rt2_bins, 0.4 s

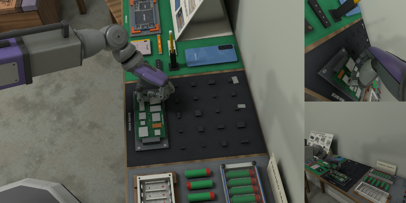R 667 23 30, -22 -43 -87, 96 -23 -13, 12, tips 17 26 104, 17 70 106, 7 36 87, -9 31 78, -18 32 70. Base. Camera 553 -608 908, 10 58 -81, 95 -30 -10

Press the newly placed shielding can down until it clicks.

0 126 127 126 128 128 128 222 128 128 128 128 128 128 128 128 128 128 128 128 128 128 128 128 128 128
